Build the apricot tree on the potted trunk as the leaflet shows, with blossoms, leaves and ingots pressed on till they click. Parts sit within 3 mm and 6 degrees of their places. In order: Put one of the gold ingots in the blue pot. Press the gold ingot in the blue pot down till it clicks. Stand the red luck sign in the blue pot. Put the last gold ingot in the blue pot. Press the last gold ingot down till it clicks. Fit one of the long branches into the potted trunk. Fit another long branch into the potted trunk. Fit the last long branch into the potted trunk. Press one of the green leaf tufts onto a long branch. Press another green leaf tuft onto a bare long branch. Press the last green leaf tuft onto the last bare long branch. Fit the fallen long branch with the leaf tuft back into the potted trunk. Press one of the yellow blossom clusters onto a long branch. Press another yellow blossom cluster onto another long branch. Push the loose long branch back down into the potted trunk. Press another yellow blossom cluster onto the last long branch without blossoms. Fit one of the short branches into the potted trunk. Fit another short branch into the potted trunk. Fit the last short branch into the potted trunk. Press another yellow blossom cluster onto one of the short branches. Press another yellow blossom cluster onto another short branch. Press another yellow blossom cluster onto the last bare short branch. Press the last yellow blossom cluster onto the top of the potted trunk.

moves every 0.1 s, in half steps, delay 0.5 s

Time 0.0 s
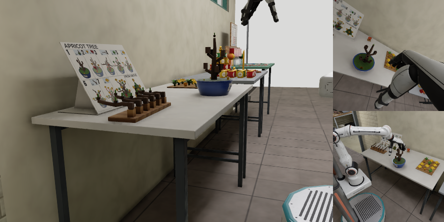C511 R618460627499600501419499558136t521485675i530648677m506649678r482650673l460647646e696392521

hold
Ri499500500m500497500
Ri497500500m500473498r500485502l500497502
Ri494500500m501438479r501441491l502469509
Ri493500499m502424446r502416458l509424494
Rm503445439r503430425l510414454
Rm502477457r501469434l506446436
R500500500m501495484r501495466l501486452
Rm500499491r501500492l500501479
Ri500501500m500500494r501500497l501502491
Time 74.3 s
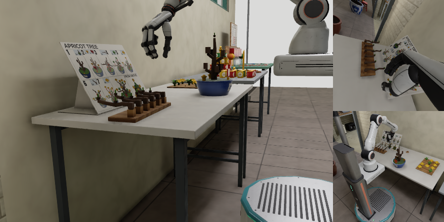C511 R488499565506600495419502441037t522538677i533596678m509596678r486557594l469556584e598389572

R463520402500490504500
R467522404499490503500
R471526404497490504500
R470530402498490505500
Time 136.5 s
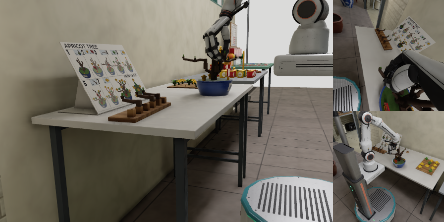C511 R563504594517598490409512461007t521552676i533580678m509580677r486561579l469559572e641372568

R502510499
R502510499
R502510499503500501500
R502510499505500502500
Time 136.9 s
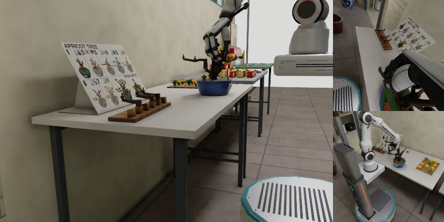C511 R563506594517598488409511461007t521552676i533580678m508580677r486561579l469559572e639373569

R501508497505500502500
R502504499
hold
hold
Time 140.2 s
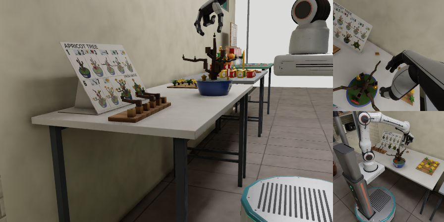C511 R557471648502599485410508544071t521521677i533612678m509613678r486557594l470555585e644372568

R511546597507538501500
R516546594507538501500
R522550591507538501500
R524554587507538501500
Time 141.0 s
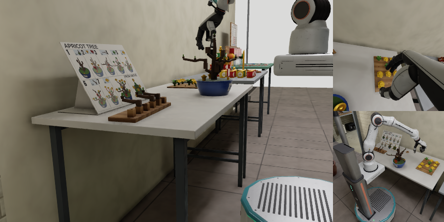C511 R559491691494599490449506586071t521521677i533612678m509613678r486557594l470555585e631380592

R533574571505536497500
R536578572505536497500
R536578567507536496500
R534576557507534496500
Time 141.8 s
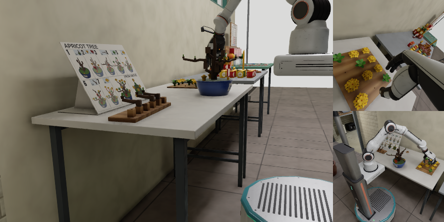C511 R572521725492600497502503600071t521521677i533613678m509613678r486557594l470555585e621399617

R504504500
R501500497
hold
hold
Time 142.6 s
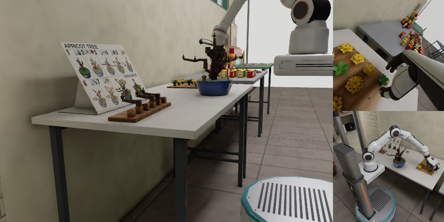C511 R577533733493600501520500598071t521521677i533613678m509613678r486557594l470555585e617408625

R501496497
hold
hold
R501514497t500505500i500495500m500495500
R500530500
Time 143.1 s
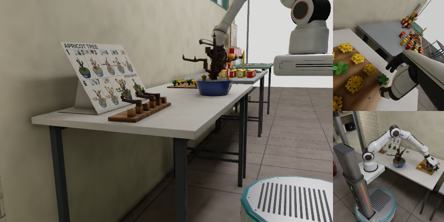C511 R577533733493600501520500598071t521521677i533613678m509613678r486557594l470555585e617408624

R500534500t500505500i500495500m500495500
R500524500t500504500i500495500m500495500
R501520497t500504500i500495500m500495500
R501514497t500504500i500495500m500495500
R501508497t500504500i501494500m500495500
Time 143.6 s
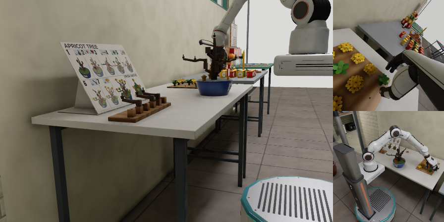C511 R577537733494600501520500598064t521524677i533609678m509609678r486557594l470555585e617410626

R502504499t500504500i501494500m500496500
Rt500504500i500494500m500496500
R501498497t500499500i499500500m500496500
R501498497m500495500
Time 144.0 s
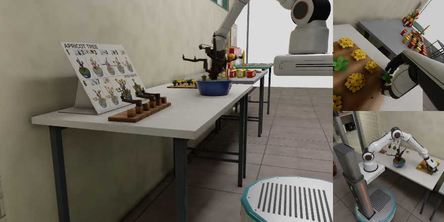C511 R577542733493600501520500598053t521529677i533603678m509603678r486557594l470555585e616413627

Rt500505499i500496499m500499500
Rt501511498i500493499m500498499r500501497l500501497
Rt501515497i500492498m500497498r500500496l501500496
R501494497t501517497i499491498m500494498r500500496l501501496
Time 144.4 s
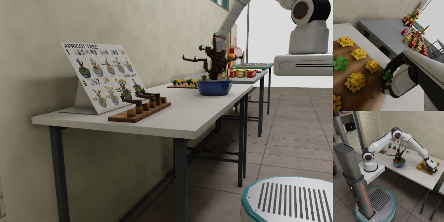C511 R577543733493600501520500598047t521530677i534599679m509598678r486557594l470555585e616414628

R501482497t502525495i498486497m500490497r500500496l501501496
R501466497t503528493i498485496m500489496r500500496
R500462496500504500500t503528493i498484496m500488496r500501496l500501497
R500464491500510500500r500501496l500501497
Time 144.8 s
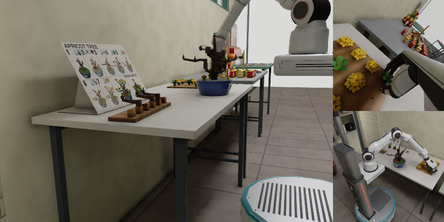C511 R577543733493600501520500598045t521531676i534598678m509598678r486557591l470556582e616414628

R500460479500518500500r500501496l500501497
R502454467500528500500r499501496l500501497
R504450459499534498500
R502450455499536498500m499488496r499501497l500501498
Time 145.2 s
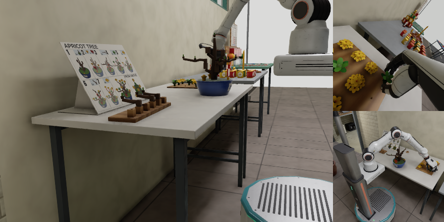C511 R577538733493600501521500598044t521533676i534598678m509597677r486557586l470557578e616411626

R502452451499538498500
R503454448498538497500t504528493i497484496r500502498
R503456448496538497500
R501456444497538499500
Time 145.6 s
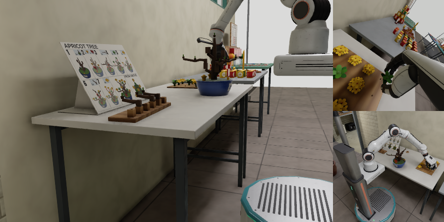C511 R577528727493600503540500592044t521533676i534598678m509597677r486558582l469558574e615405620

R502460442496538497500
R502462442496538497500
R502464442496538497500
R502464439497538499500
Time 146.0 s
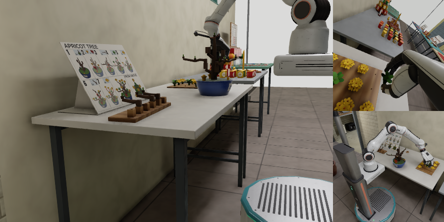C511 R577518716494600505564500577044t521533676i534598678m508597677r486560580l469559573e613399613

R502466435497540499500
R502468435496540497500
R500468436496538497500
R501470437497536499500
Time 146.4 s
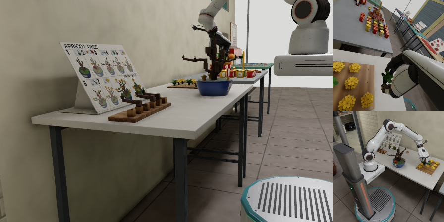C511 R578510704496600506584500555044t521533676i533598678m508597677r486560580l469559573e612396608

R502470435497538499500
R504472434497540499500
R504476434497540499500
R506476433497538499500
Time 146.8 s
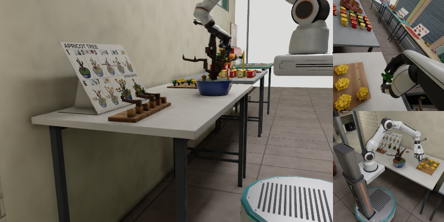C511 R578503690498600506596501528044t521533676i533598678m508597677r486560580l469559573e611393604

R507478432496538500500
R509482431496538500500
R509482431497540499500
R507482432497538499500
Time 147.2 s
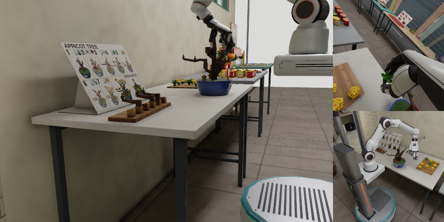C511 R578497676499600507600501499044t522533676i533598678m508597677r486560580l469559573e611391600

R508484429497538499500
R509484431496538500500
R509484435496536500500
R511486441497534499500
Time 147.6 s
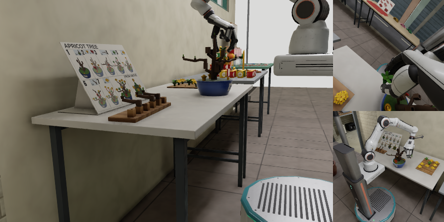C511 R580493661500600506595501470044t522533676i533598678m508597677r486560580l469559573e614388596

R508492457497526499500
R505494472497516499500
R504498486
R502498495498502501500
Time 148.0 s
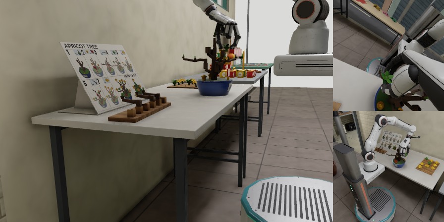C511 R581490646502600505583501444044t522533676i533598678m508597677r486560580l469559573e617384592

hold
hold
hold
hold
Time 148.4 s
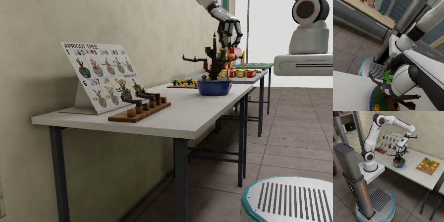C511 R582488639503600504575501434044t522533676i533598678m508597677r486560580l469559573e620382590

R503500501
hold
Rt502528493i498483496r500502499
hold
hold
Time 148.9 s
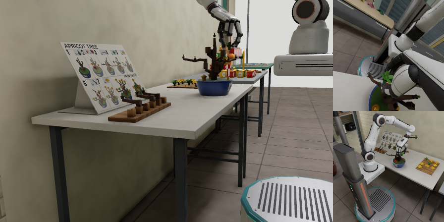C511 R582488639502600504575501434044t522533676i533598678m508597677r486560580l469559573e620382590

R500510500500502500500
R500522500500506500500
R500528500501506502500
R499526498501504502500
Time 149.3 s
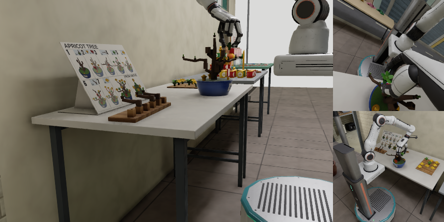C511 R582489640502600504575501434044t521533676i534598678m508597677r486561579l469559573e620382590

R500518500
R500512500
R502512499
R501514497
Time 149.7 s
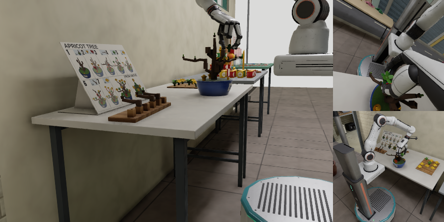C511 R582493640502600504573501431044t521532676i534598678m508597677r486561579l469559573e618383591

R501510497
hold
hold
hold
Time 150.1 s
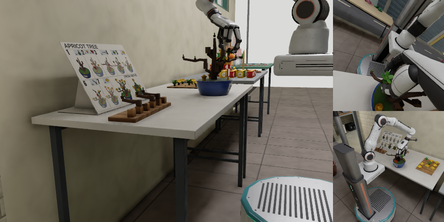C511 R582497640502600504572501431044t521532676i534598678m508597677r486561579l469559573e617384593

hold
R502508499
R502518499
R502524499
R501528497
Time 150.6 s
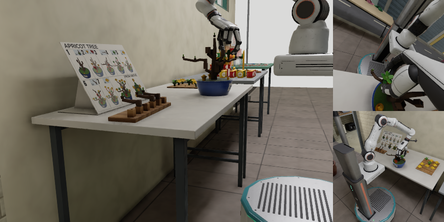C511 R582498640502600504572501431044t521532676i534598678m508597677r486561579l469559573e617385593

R501526497
R499514498
R502488499t503519495i499486496m500494498
R504472500i499486497m500497500
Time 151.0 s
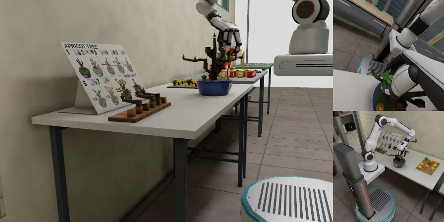C511 R582500640502600504572501431043t521533676i534598678m508597677r486561579l469559573e616385594

R504476500i499485497m500497500
Ri498488497m500497500
Rt502511498i498487497m500497500
Rt502512497i498486496m500497499
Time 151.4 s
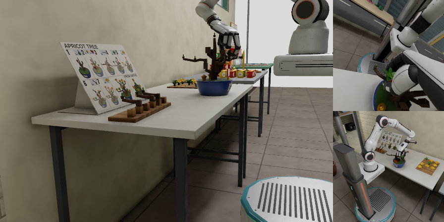C511 R581503639502600504572501431021t520546674i533592677m508585674r486561579l469559573e615386594

R502498499t502513497i498485496m500497500
Rt502511497i498488497m500498500
Rt501504499i499496499m500500501
R502496499t501500500i500501500m500502500
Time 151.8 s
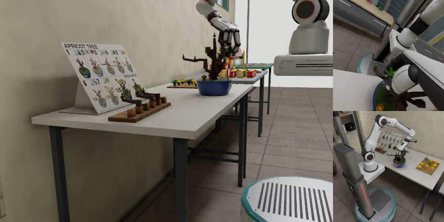C511 R582500640502600504572501431012t521551673i533588677m508581673r486561579l469559573e616385593

Rt500499500i500501500m500503500
Rt500498500i500501500m500503500
Rt500498500i500501500m500503500
Rt500493501i500505500m500509501r500499502l500499502
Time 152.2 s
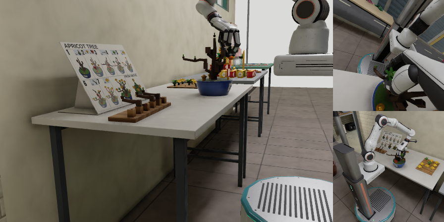C511 R582500640502600504572501431012t521550673i534588677m508580674r486561579l469559573e616385593

R502496499t501483502i500514500m500517503l501498505
R502482499t501478502i500517500m501522503r500497508l500498504
R502466499t500480501i500516500m501520502r500498505l501498508
R498458501500496500500t500488501r500498509
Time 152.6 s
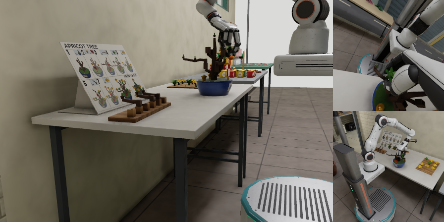C511 R582500640502600504572501431018t520547674i534591678m508583674r486561579l469559573e616385593

R496458505500488500500t500495501m500506501r500499507l501499506
R489464513500476500500r500499506
R483470519500468500500
R481476522499464498500
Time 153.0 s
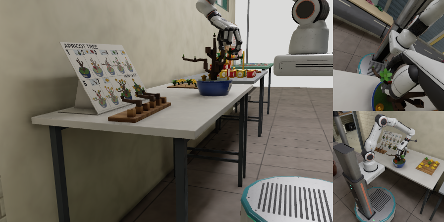C511 R582496640502600504572501431060t521526676i534608678m509606677r486558586l469556578e618384592

R479480523501460497500
R479486523502462499500
R479488523503462501500
R480490525502462499500
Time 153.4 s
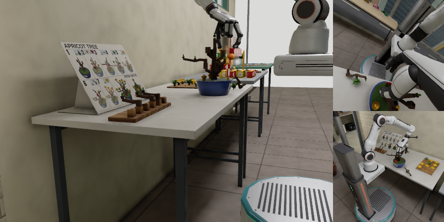C511 R579488642501600504583502444070t521521677i534612678m509612678r486557593l470555584e618383590

R478490526502462499500
R476494527501462502500
R476496527501462502500
R474496531503460501500
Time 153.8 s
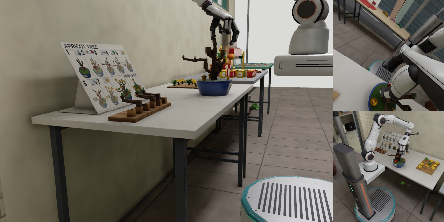C511 R574484648500600504597501474070t521521677i534612678m509612678r486557593l470555584e615384589

R473500534503462501500
R472504536503462501500
R469510538501462502500
R465516543501462502500
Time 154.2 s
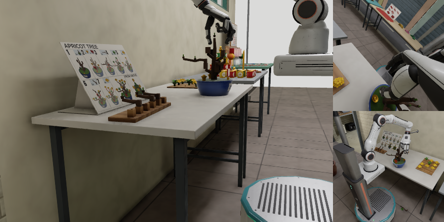C511 R569483654499600504600501500070t521521677i534612678m509612678r486557593l470555584e613384588

R462522547503462501500
R461526549503462501500
R463530548502462503500
R461532549502460503500
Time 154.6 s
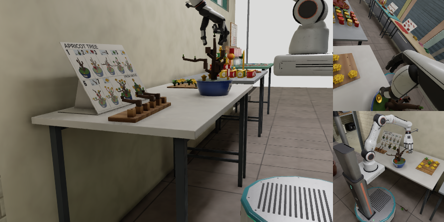C511 R562484662498600504596501530070t521521677i534612678m509612678r486557593l470555584e611385588

R461534549502460503500
R461534549502462503500
R462536551502462503500
R461536549503462505500
